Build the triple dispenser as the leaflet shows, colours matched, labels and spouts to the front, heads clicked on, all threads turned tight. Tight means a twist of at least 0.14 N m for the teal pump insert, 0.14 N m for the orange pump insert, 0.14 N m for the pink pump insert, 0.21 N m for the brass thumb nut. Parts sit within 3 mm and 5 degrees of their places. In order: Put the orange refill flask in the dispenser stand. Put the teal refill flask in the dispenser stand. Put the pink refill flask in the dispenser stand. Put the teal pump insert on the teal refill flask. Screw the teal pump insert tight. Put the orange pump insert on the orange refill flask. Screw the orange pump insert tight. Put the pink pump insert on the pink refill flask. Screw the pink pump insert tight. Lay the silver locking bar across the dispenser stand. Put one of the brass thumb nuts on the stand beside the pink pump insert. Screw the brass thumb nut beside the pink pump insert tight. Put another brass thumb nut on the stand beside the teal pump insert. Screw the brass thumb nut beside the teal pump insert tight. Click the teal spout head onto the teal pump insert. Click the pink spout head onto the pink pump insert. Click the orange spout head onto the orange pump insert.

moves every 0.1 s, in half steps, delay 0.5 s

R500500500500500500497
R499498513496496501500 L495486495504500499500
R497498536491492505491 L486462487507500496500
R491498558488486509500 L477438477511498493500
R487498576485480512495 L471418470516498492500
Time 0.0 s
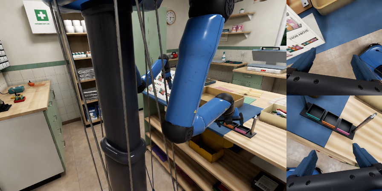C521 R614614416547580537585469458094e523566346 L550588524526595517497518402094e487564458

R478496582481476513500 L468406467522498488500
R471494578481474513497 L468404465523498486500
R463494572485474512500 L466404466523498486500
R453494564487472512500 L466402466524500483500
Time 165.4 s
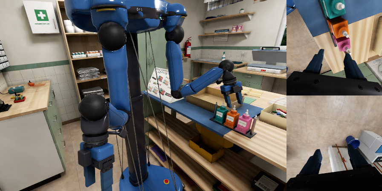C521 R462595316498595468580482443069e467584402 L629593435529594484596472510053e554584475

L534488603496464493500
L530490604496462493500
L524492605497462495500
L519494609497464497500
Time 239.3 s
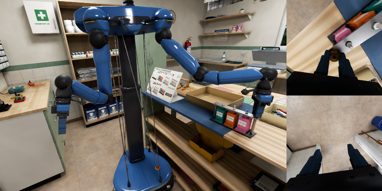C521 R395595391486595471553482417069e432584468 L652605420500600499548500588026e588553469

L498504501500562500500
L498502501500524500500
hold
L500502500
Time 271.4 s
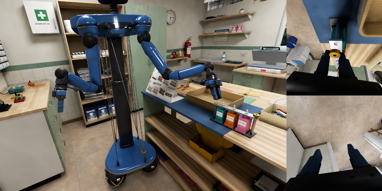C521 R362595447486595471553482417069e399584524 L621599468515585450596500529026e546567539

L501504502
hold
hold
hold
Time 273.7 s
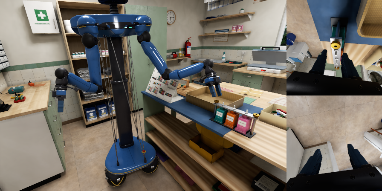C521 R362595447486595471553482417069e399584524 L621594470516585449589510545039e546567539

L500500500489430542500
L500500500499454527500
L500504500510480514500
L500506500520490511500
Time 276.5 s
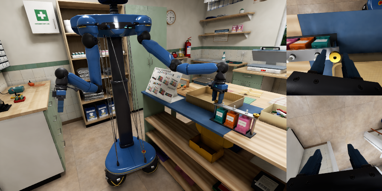C521 R362595447486595471553482417069e399584524 L621604470500600500471500596042e559546520

L501500498500508500493
L501502498500544500504
L501502498500582500500
L501502498500600500500
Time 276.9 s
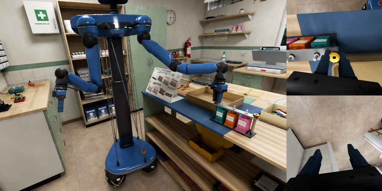C521 R362595447486595471553482417069e399584524 L621604470500600500471500596026e559546520

L501502498498602501500
L499502498498604501500
L499502498500604500500
L501502498500602500500
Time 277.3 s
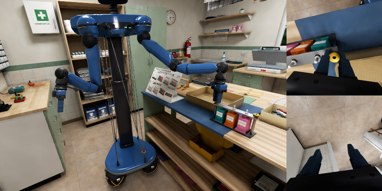C521 R362595447486595471553482417069e399584524 L621604470500600500503500600026e559546520

L501502498498602501500
L502502499498604501500
L502502499500604500500
L502502499500604500500
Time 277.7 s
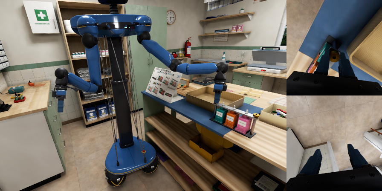C521 R362595447486595471553482417069e399584524 L621604470500600500572500569026e559546520

L501502498498602501500
L502502499500602500500
L502502499500604500500
L502502499500604500500
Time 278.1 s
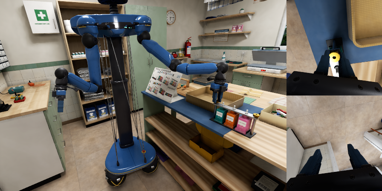C521 R362595447486595471553482417069e399584524 L621604470500600500600500498026e559546520

L502502499500604500500
L502502499500602500500
L502502499500604500500
L501502498500604500500
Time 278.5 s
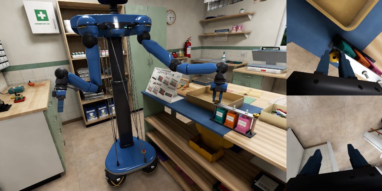C521 R362595447486595471553482417069e399584524 L621604470500600500570500429026e559546520

L501502498500596500510
L503502497500560500500
hold
hold
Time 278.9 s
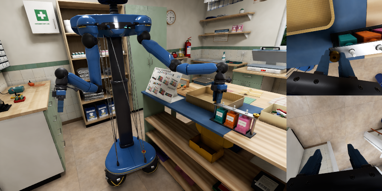C521 R362595447486595471553482417069e399584524 L621604470500600500499500400026e559546520

hold
L500502500
L499500502500494500500
L499498502500454500500
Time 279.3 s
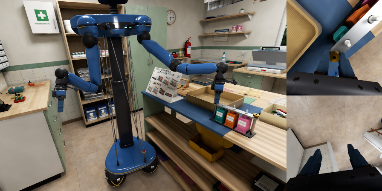C521 R362595447486595471553482417069e399584524 L621604470500600500455500411027e559546520

L499496502500414500500
L500498500500396500500
L500500500500392500500
L500498500500394500500
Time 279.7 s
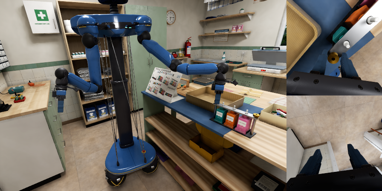C521 R363595447486595471553482417069e399584524 L621605470500600500457500410036e559546520

L500498500500394500500
L500498500500392500500
L500500500500392500500
L500500500500392500500
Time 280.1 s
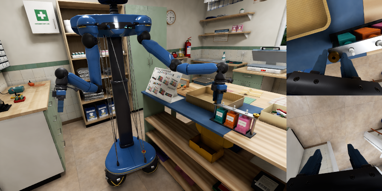C521 R362595447486595471553482417069e399584524 L621604470500600500528500404036e559546520

L500500500500392500500
L501500502500394500500
L499500502500394500500
L498498501500392500500
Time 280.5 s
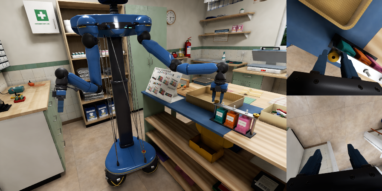C521 R362595447486595471553482417069e399584524 L621604470500600500589500455036e559546520

L500498500500392500500
L500498500500392500500
L500500500500394500500
L500500500500394500500
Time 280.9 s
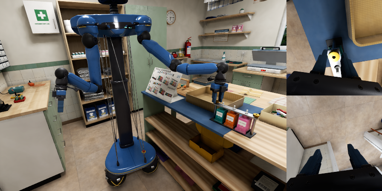C521 R362595447486595471553482417069e399584524 L621604470500600500594500535036e559546520

L500498500500392500500
L500498500500392500500
L500500500500394500500
L500500500500394500500
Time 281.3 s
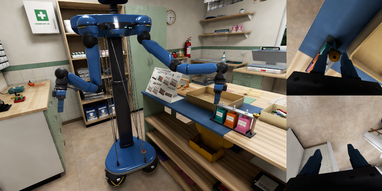C521 R362595447486595471553482417069e399584524 L621604470500600500538500593036e559546520

L500500500500392500500
L500500500500392500500
L501500502500394500500
L501498502499394498500
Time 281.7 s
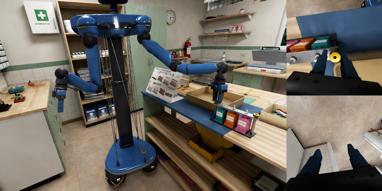C521 R362595447486595471553482417069e399584524 L621604470500600500458500591036e559546520

L498498501499392498500
L498500501500392500500
L500500500500400500500
L500500500500438500500
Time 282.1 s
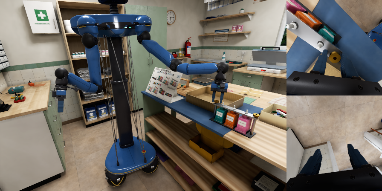C521 R362595447486595471553482417069e399584524 L621604470500600500405499531036e559546520

L500500500
L500500500500498500500
L500498500500500500484
hold
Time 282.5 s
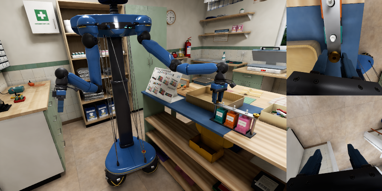C521 R362595447486595471553482417069e399584524 L621604470500600500412500453036e559546520

hold
hold
hold
hold
L500500500500500500493
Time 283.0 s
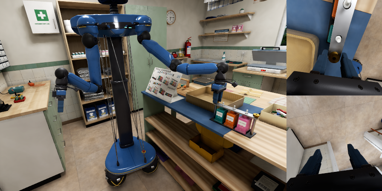C521 R362595447486595471553482417069e399584524 L621604470500600500416500445036e559546520

L500500500500500500504
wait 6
L500502500500546500500
L500504500500592500500
L500504500498606501500
L501504502498608501500
L501504502500608500500
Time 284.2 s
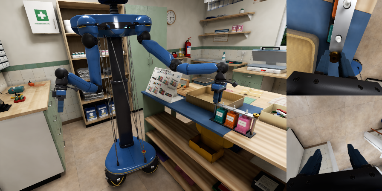C521 R362595447486595471553482417069e399584524 L621604470500600500416500445026e559546520

L502504501500608500500
L502504501500608500500
L502504501500608500500
L504504499500608500500
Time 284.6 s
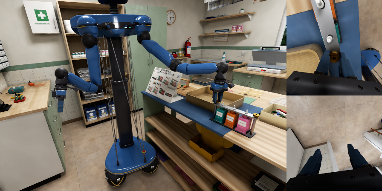C521 R362595447486595471553482417069e399584524 L621604470500600500400500507026e559546520

L504504499500608500500
L504504499500608500500
L504504499500608500500
L504504499500608500500
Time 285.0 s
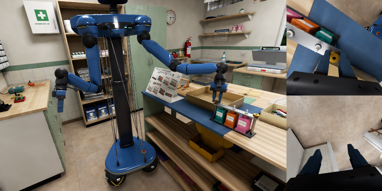C521 R362595447486595471553482417069e399584524 L620604470500600500437500578026e559546520

L506504498500608500500
L505504497500608500500
L503504497498608501500
L503504497498608501500
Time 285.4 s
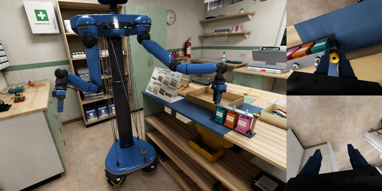C521 R362595447486595471553482417069e399584524 L620604470500600500514500599026e559546520

L503504497500608500500
L503504495498608501500
L503504495498610501500
L501504496500610500500
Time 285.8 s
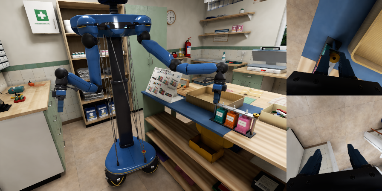C521 R362595447486595471553482417069e399584524 L620604471500600500582500557026e559546520

L501504496500608500500
L501504496498608501500
L499504496498608501500
L499504496500608500500
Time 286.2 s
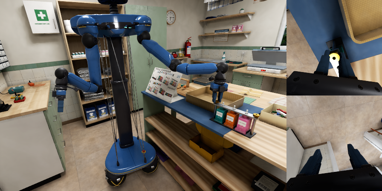C521 R362595447486595471553482417069e399584524 L621604471500600500598500479026e559546520

L499504496500608500500
L499504498498608501500
L499504498498602501510
L498504499500564500500
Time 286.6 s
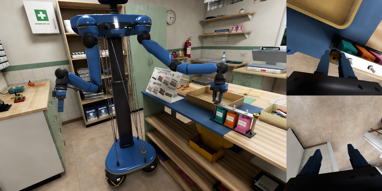C521 R362595447486595471553482417069e399584524 L621604470500600500551500414026e559546520

hold
hold
hold
L500498500
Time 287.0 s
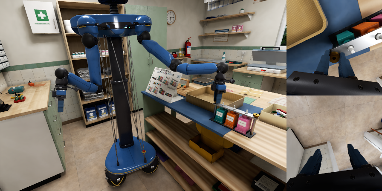C521 R362595447486595471553482417069e399584524 L621604470500600500472500404026e559546520

L500498500500492500500
L500498500500454500500
L500498500500414500500
L501496502500398500500
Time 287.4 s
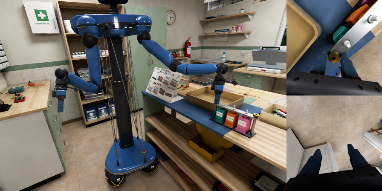C521 R362595447486595471553482417069e398584524 L621605470500600500455500411036e558546520

L500496500500394500500
L500500500500392500500
L500500500500392500500
L500498500500392500500
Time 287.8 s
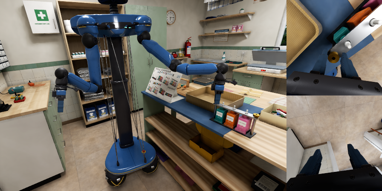C521 R362595447486595471553482417069e398584524 L621605470500600500478500402036e559546520

L500498500500392500500
L500500500500392500500
L501500502500392500500
L501500502500392500500
